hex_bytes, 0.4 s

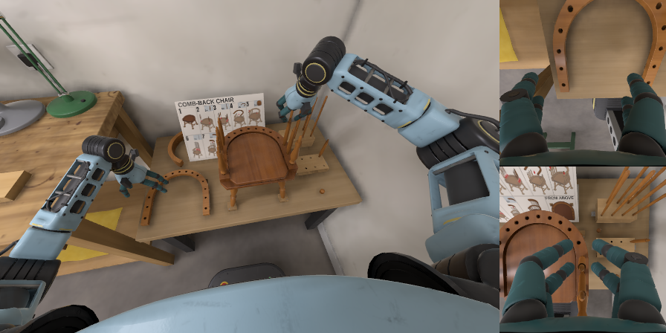R 138 355 476, -8 90 43, 98 0 18, 24, tips 19 -20 131, 19 20 131, -19 20 131, -19 -20 131. L -388 557 297, 0 100 0, 99 0 14, 112, tips 19 66 131, 19 -66 131, -19 -66 131, -19 66 131. Base. Head -8 54. Camera 716, 0 81 58, 100 0 0

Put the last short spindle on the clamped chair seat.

840B5591C800800800C90800800800800800800800800800800800800800800800800800800000800800800800800800800800800800800800800800800800800
